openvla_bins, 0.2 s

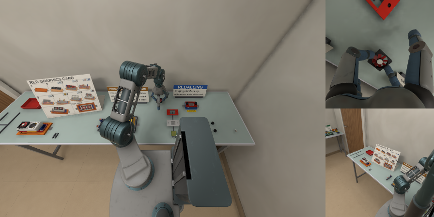R -29 -78 945, 0 62 79, -100 -3 3, 45, tips 0 -32 157, 101 0 154, 0 32 157, -105 0 152. Base. Head -90 52. Camera 746, 0 -62 -79

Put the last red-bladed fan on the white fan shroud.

111 136 101 128 128 128 48 128 128 128 128 128 128 128 128 128 131 128 130 128 128 128 128 128
